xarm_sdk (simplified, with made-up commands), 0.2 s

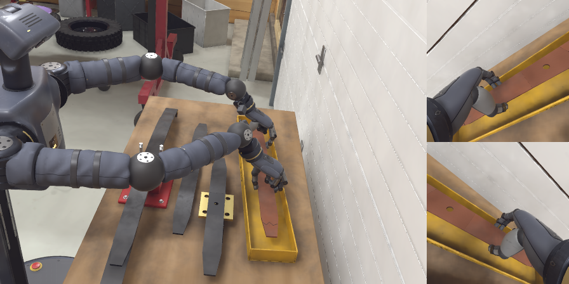R 757 -15 72, 2 3 -100, 100 -5 1, 44, tips 15 16 124, 24 75 125, 6 75 125, -10 43 56, -22 42 51. L 769 236 71, 1 -4 -100, -100 5 -2, 44, tips 16 -16 125, 24 -75 125, 6 -74 126, -10 -43 56, -22 -42 51. Base. Camera 478 -1068 892, 8 84 -53, 100 -4 8
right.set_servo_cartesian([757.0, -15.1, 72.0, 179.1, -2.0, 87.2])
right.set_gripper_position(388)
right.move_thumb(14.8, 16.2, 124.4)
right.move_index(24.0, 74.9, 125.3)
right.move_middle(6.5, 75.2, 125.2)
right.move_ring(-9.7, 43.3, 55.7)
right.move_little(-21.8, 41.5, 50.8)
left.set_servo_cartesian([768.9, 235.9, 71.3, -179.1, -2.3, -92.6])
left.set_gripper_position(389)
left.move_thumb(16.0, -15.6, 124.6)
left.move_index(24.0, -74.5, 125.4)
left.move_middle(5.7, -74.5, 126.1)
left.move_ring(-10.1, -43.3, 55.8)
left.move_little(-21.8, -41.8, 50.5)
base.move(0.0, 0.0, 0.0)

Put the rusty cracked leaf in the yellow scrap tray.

right.set_servo_cartesian([755.9, -15.3, 54.8, 179.0, -2.0, 87.2])
right.set_gripper_position(257)
right.move_thumb(16.9, 50.0, 114.5)
right.move_index(22.5, 57.3, 121.4)
right.move_middle(5.4, 58.6, 119.8)
right.move_ring(-9.8, 43.6, 55.5)
right.move_little(-21.0, 40.7, 51.8)
left.set_servo_cartesian([767.4, 235.9, 54.7, -179.0, -2.3, -92.4])
left.set_gripper_position(258)
left.move_thumb(19.9, -49.8, 115.5)
left.move_index(21.6, -57.3, 121.5)
left.move_middle(5.2, -56.6, 120.5)
left.move_ring(-10.4, -42.7, 56.1)
left.move_little(-21.4, -41.8, 50.5)
